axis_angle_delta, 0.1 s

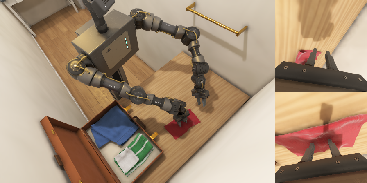R 663 12 801, 33 -9 -94, 26 96 0, 46. L 692 197 866, 49 -25 -83, 86 2 50, 29. Base. Camera 749 -359 1927, -41 28 -87, 74 66 -14

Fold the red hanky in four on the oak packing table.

right position: 0.0 -0.1 -0.5; rotation: -0.25 -0.64 0.73 0.1
left position: 0.0 0.0 0.0
base: 0.0 0.0 0.0
